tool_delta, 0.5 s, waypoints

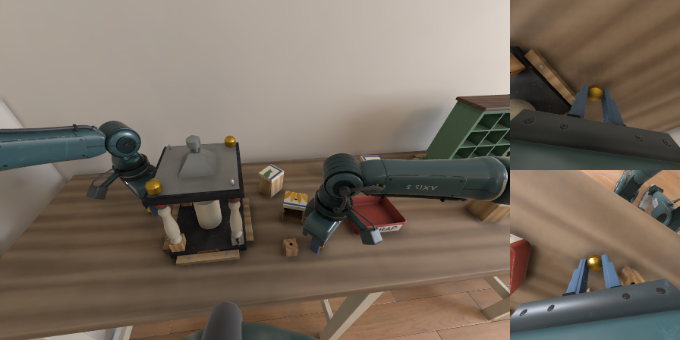R 151 438 268, 1 100 0, -68 0 -73, 25. L -273 419 359, 0 100 0, -77 0 64, 25. Base. Head -7 39. Camera 456, 0 63 78, 100 0 0

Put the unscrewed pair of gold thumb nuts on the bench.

R500500503500500500494 L500500523500500500494 B500500500 E501500
